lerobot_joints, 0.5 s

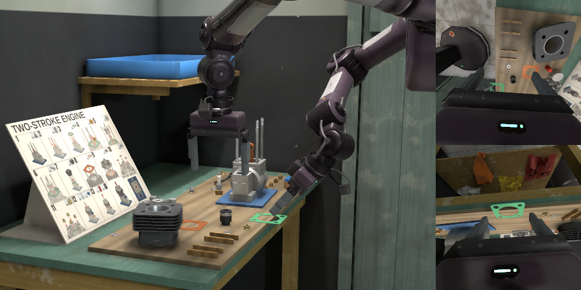R joints 58 18 -107 100 -46 -73 -28, 422 0 50, 64 -1 -77, 2 100 0, 91. L joints 105 42 -124 96 -60 12 52, 504 216 182, 0 -10 -99, 100 -2 0, 106. Torso joints 810. Base. Camera 28 1515 475, 34 -92 -17, -94 -35 0
{"right_j1.pos": 58.1, "right_j2.pos": 18.2, "right_j3.pos": -107.3, "right_j4.pos": 99.7, "right_j5.pos": -45.5, "right_j6.pos": -72.8, "right_j7.pos": -28.4, "right_grip.pos": 83, "left_j1.pos": 105.3, "left_j2.pos": 42.4, "left_j3.pos": -124.2, "left_j4.pos": 95.9, "left_j5.pos": -60.4, "left_j6.pos": 12.4, "left_j7.pos": 52.0, "left_grip.pos": 97, "t1.pos": 810.2, "forward.pos": 0.0, "left.pos": 0.0, "turn_left.pos": 0.0}

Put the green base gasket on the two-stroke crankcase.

{"right_j1.pos": 59.4, "right_j2.pos": 16.8, "right_j3.pos": -110.2, "right_j4.pos": 97.7, "right_j5.pos": -42.7, "right_j6.pos": -71.0, "right_j7.pos": -28.7, "right_grip.pos": 83, "left_j1.pos": 105.3, "left_j2.pos": 42.4, "left_j3.pos": -124.2, "left_j4.pos": 95.9, "left_j5.pos": -60.4, "left_j6.pos": 12.4, "left_j7.pos": 52.0, "left_grip.pos": 97, "t1.pos": 810.1, "forward.pos": -0.1, "left.pos": 0.0, "turn_left.pos": 0.0}
